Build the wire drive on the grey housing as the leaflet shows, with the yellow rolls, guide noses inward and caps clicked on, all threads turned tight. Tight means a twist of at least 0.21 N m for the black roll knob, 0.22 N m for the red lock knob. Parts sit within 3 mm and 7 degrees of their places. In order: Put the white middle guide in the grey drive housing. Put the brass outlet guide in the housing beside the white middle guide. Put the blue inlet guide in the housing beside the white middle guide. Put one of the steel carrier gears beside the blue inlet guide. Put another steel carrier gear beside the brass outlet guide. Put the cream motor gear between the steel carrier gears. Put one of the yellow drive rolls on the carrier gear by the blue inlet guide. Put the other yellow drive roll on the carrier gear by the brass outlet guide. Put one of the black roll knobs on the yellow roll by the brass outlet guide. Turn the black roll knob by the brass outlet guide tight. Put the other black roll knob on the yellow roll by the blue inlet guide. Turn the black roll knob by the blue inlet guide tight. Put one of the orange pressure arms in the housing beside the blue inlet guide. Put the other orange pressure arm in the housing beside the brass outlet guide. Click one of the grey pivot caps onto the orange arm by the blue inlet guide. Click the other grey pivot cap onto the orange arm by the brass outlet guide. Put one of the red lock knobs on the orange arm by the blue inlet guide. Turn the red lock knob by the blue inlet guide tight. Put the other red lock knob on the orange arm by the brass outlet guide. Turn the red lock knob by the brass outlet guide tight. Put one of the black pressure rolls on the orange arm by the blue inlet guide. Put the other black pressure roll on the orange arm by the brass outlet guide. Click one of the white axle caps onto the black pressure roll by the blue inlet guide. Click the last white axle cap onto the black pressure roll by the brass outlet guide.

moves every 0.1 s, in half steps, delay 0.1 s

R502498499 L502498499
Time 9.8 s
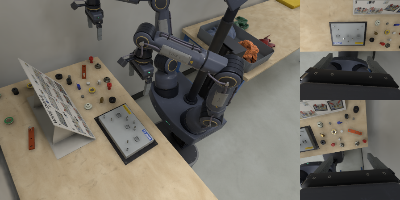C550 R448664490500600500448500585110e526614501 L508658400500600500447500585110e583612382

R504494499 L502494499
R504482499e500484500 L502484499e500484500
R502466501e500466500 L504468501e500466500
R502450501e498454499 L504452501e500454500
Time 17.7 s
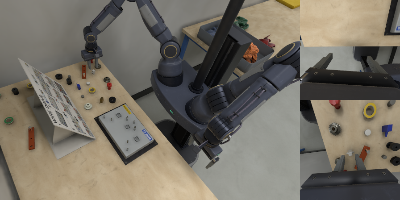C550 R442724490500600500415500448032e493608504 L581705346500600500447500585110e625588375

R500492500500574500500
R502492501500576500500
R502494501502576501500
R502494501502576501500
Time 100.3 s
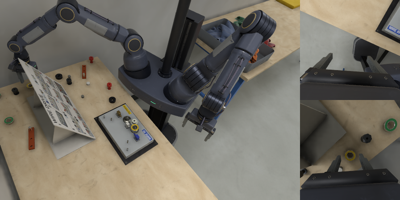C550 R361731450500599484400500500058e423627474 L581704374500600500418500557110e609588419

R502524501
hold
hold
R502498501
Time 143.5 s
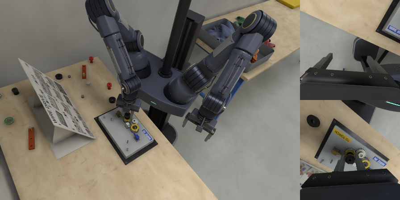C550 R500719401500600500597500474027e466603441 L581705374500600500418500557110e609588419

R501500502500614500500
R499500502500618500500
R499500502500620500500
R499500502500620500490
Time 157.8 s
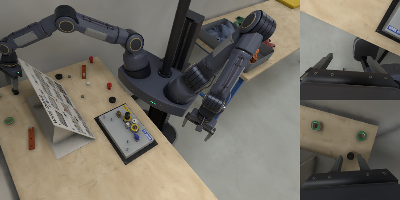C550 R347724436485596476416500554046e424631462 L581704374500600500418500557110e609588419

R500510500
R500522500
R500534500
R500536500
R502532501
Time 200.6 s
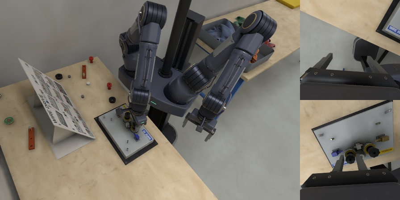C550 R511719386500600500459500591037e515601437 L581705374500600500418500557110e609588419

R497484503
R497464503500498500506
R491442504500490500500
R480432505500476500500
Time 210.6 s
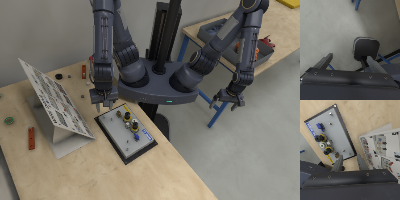C550 R474695390500600500405500468042e467586450 L624705415500600500400500500110e622588467

R481498518500508500500 B500498519
R481500516500508500500 B500498518
R483500516500506500500 B500499516
R484500514500506500500 B499499514
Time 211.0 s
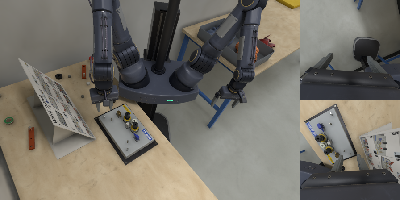C550 R474695390500600499405500468042e466586450 L627705420500600500400500495110e622588472

R486498515 B499499513
R489498512500504500500 B499499512
R489500510500504500500 B500499510
R492500508 B500499508
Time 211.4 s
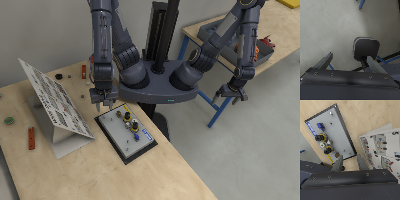C550 R474695390500600499406500467042e465587450 L628704423500600500400500491110e622588475

R492500506500502500500 B500500506
R495498505 B500500504
B500500502
hold
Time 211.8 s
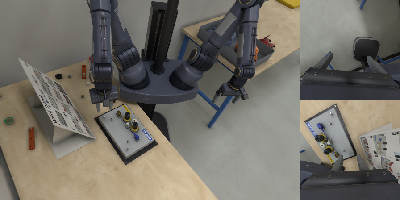C550 R474695390500600500406500467042e464587450 L629704425500600500401500489110e621588477

R499500502
hold
hold
R488488499
R472474497
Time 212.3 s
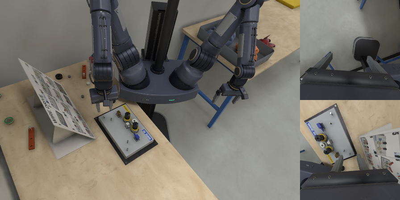C550 R474695390500600500406500467042e464587450 L629705425500600500401500489110e621588477

R446452494501500498500
R426436491
R414424488501500498500
R408420486
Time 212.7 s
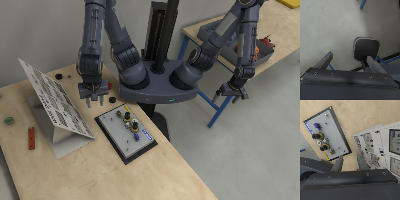C550 R462684389501600500406501467042e461588456 L629704425500600500401500489110e621588477

R407422486501498498500
R407424486
R399428482502498499500
R400438478502500499500
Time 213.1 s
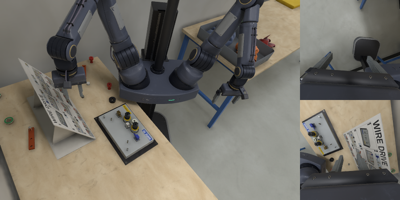C550 R442668386503600500406503466042e460588459 L629704425500600500401500489110e621588477

R391448474502500499500
R390462471501500498500
R387474466501500498500
R387486464501500498500
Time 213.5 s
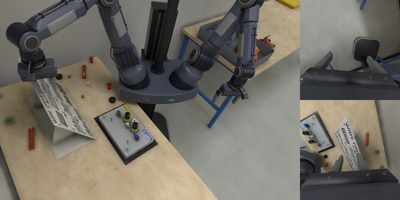C550 R420658380505600501406505466042e466587442 L629704425500600500401500489110e621588477

R384500461501500498500
R390516463501500498500
R407542469501500498500
R421562477501500498500
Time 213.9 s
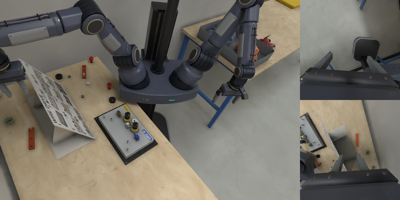C550 R397659372507600503406508466042e460599416 L629705425500600500401500489110e621588477

R446580486
R469588494
R489590501e495522480
R499590504e499516481
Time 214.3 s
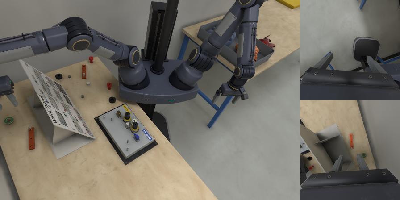C550 R387676370509600503406509466042e450611408 L629704425500600500401500489110e621588477

R503586503e500514484
R505586505e498516485
R507588506e496520482
R506588508e492524481
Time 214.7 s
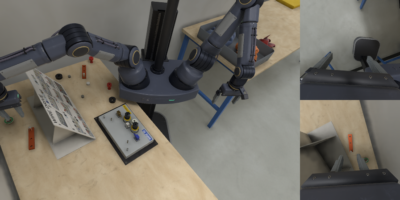C550 R387695370508600503406509466042e449615404 L629705425500600500401500489110e621588477

R504588507
R504584507
R505582505
R505570505
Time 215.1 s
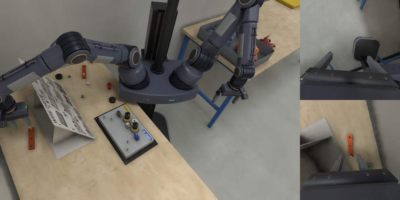C550 R388713371508600503406509466042e447620400 L629704425500600500401500489110e621588477

R503554505
R503534505
R501512502
R501502502
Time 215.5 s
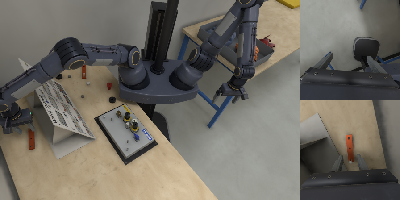C550 R388724372508600503406509466042e445625398 L629704425500600500401500489110e621588477

hold
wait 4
R503496503
hold
hold
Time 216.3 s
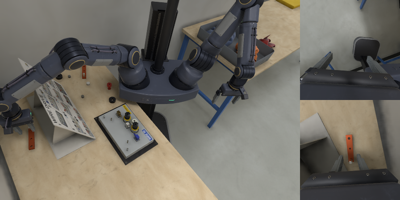C550 R389724372508600503406508466042e445625398 L629704425500600500401500489110e621588477

hold
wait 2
Re486494515
Re479490525
Re479490525
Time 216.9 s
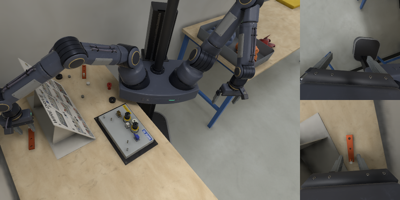C550 R389724372508600503406509466042e445625399 L629704425500600500401500489110e621588477

hold
hold
hold
hold
R501510502500500500492
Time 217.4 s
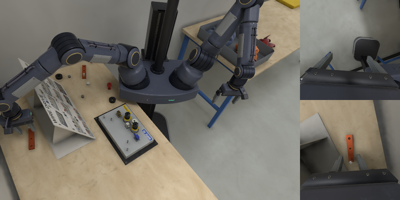C550 R389724372508600503406508466042e442624402 L629704425500600500401500489110e621588477

R502522501
R502532501
R502536501
R501536502
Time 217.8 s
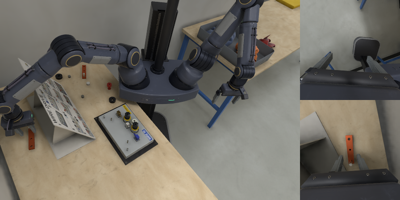C550 R389728372508600503406509466042e441626401 L629704425500600500401500489110e621588477

R503534503
R503526503
R503518503
R501508502
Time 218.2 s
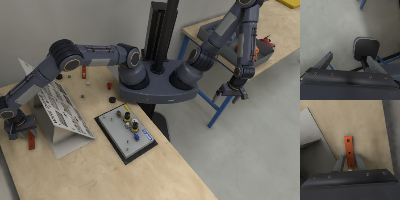C550 R389735372508600503406509466034e440630400 L629704425500600500401500489110e621588477

hold
hold
R501498502500500500466
hold
hold
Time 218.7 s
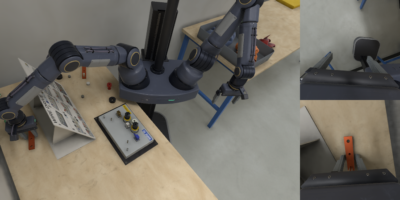C550 R389736372508600503406509466034e439631400 L629704425500600500401500489110e621588477

hold
hold
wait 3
R499482502
R499462502
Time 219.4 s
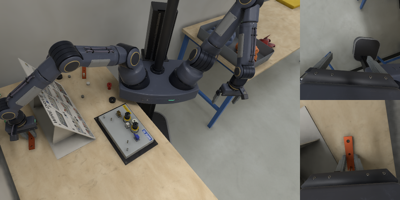C550 R389736372508600503406509466024e439631400 L629704425500600500401500489110e621588477

R498432499498500499500
R498410499
R497394497
R499394498
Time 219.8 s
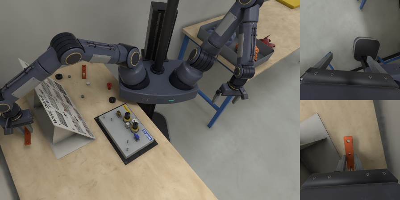C550 R388722371508600502406509466024e441624403 L629704425500600500401500489110e621588477

R499394498
R499396498e519468515
R497396497
R497396497
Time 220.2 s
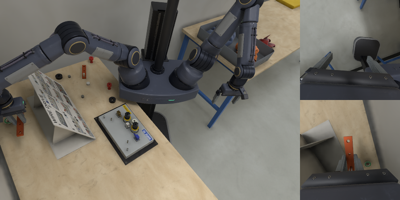C550 R388700370508600502406509466024e445615407 L629704425500600500401500489110e621588477

R496394499
R498394499
R504392501
R514396502
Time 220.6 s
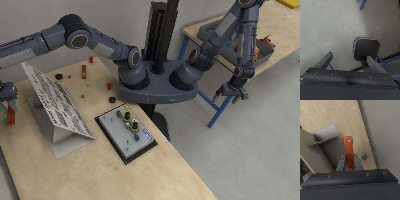C550 R387679369508600502406509466024e447611410 L629704425500600500401500489110e621588477

R535404507500502500500
R559412511
R586434518500504500500
R604456523501504498500
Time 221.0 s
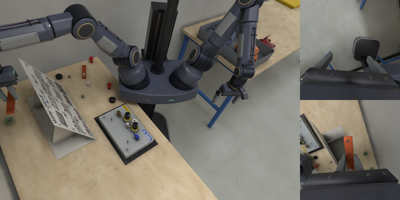C550 R396660370508600502406508467024e452604415 L629704425500600500401500489110e621588477

R615482526501506498500
R617498526501506498500
R623512522500506500500
R622522517500506500500
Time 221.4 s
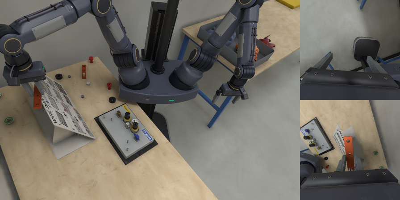C550 R419657375509600502405509471024e463591432 L629704425500600500401500489110e621588477

R625534512501508498500
R622544507501510498500
R618552500501510498500
R617560495501510498500
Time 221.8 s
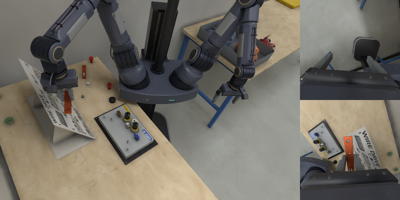C550 R444665377509600501403509477024e464587447 L629704425500600500401500489110e621588477

R616566493501510498500
R616570491500510500500
R614568490500512500500
R614568492498512499500
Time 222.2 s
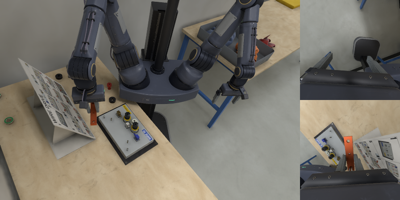C550 R468679375509600501402509484024e465587445 L629704425500600500401500489110e621588477

R614568492499512498500e537498446
R614570492499510498500e548500436
R606572490501510498500e554506429
R591574493500510500500e552514429
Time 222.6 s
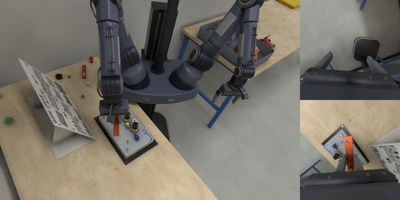C550 R491694373509600500401509492024e472587434 L629705425500600500401500489110e621588477

R566580494e548518428
R538580497499504498500e539522432
R513574499499502498500
R500564500
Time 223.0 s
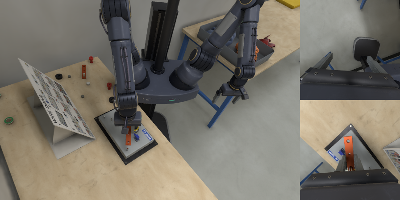C550 R503710371509600500401510496024e482590420 L629705425500600500401500489110e621588477

R498548501
R498532501
R498514499
hold
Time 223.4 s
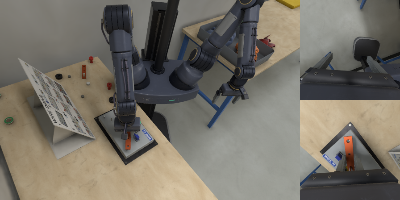C550 R503720371510600500401510496024e485595411 L629705425500600500401500489110e621588477

hold
R499498502
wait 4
R498500501
hold
hold
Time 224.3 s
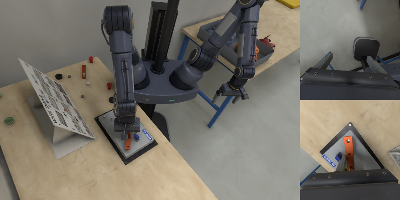C550 R503720371510600500401510496024e485595410 L629705425500600500401500489110e621588477

hold
R499500502
R498504501
R498506501
R499508502
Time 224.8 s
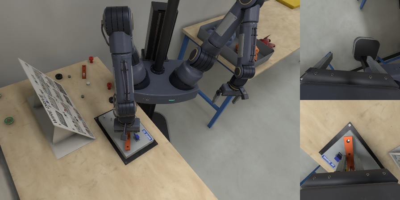C550 R503721371509600500401509496024e485595410 L629705425500600500401500489110e621588477

R499510502499500502500
R499510502
R499510502
R498510501
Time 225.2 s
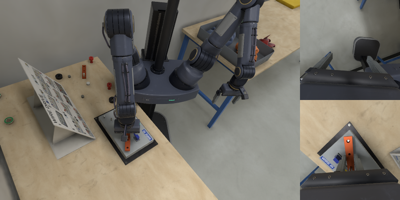C550 R503723371509600500400509496024e486596408 L629705425500600500401500489110e621588477

R498510501
R498510501
R499510502
R499510502
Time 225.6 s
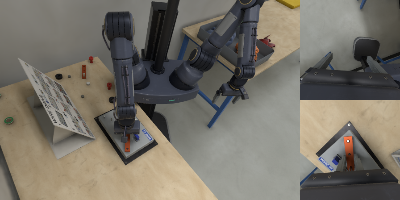C550 R503726371509600500400509496024e486598406 L629705425500600500401500489110e621588477

R498508501
R498508501
R498506501
hold
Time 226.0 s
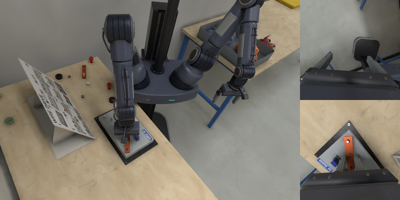C550 R503727371509600500400509496024e486599405 L629705425500600500401500489110e621588477

hold
R499498502
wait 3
R498500501500500500510
R498500501500500500508
hold
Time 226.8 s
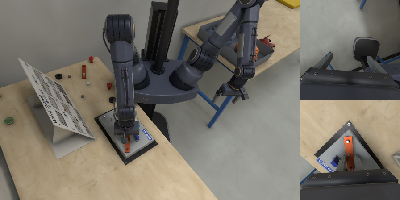C550 R503727371509600500400509496024e487599404 L629705425500600500401500489110e621588477

hold
R499498502
hold
R499492502
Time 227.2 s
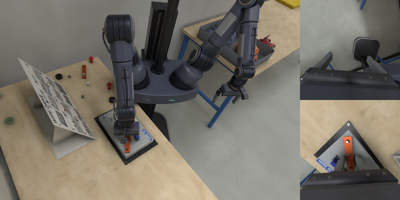C550 R503727371509600500400509496032e487599404 L629705425500600500401500489110e621588477

R499482502
R498462501499500504500
R491438502499498512500
R478430505498492516510
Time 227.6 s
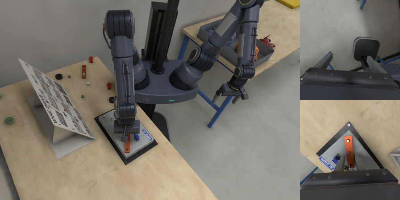C550 R502722371507600500400507496032e487597407 L629705425500600500401500489110e621588477

R456450511499482510500
R431480517501472504500
R414506521501464502500
R410516522500462500500
